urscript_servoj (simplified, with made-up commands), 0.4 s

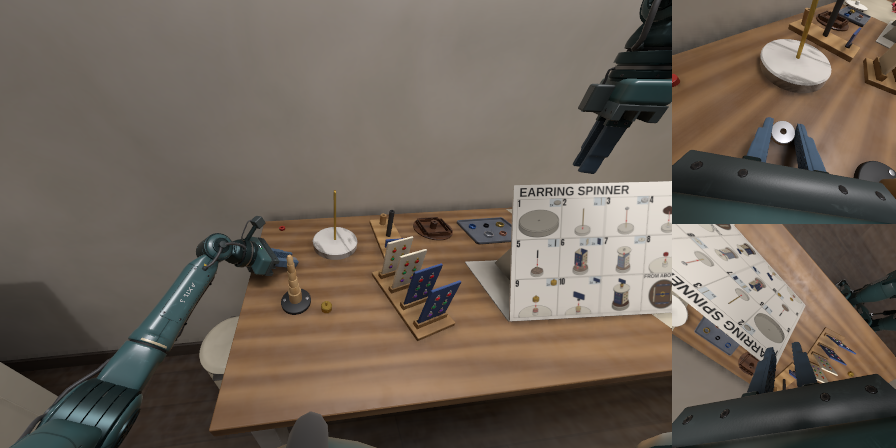R joints -27 133 28 67 -54 99 124, 458 -467 1200, 0 0 -100, -83 56 0, 23. L joints 39 16 -25 72 -113 64 -48, 620 77 875, 40 -71 -58, -87 -49 0, 30. Torso joints 390. Base. Head -5 34. Camera 117 -8 1336, 82 -8 -57, -9 -100 0
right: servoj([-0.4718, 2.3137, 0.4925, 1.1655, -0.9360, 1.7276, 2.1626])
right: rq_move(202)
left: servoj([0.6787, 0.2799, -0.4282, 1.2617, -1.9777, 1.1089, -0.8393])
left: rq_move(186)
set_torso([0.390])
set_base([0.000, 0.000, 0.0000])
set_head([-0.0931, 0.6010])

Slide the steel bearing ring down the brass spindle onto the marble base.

left: servoj([0.7153, 0.2925, -0.4349, 1.3076, -1.9871, 1.1480, -0.7700])
left: rq_move(253)
set_base([0.000, 0.000, 0.0001])
